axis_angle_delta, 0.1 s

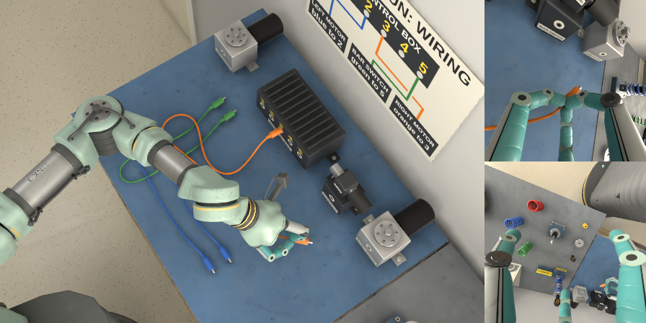R 450 -286 282, 0 0 -100, 0 100 0, 142, tips 0 -82 147, 71 41 147, -71 41 147. L 620 86 52, 54 -33 -78, 66 -40 63, 2, tips 0 8 129, 9 -3 133, -9 -3 132. Base. Camera 403 -162 1256, 14 34 -93, 92 -39 0

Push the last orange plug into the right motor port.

right position: 0.0 0.0 0.0; rotation: 0.24 -0.97 0.05 0.1
left position: 2.1 -3.2 -0.1; rotation: 0.00 -0.05 1.00 12.0; gripper: 0.0; thumb: 0.0 -0.3 -0.1; index: -0.9 0.3 -0.6; middle: 0.9 0.4 -0.6
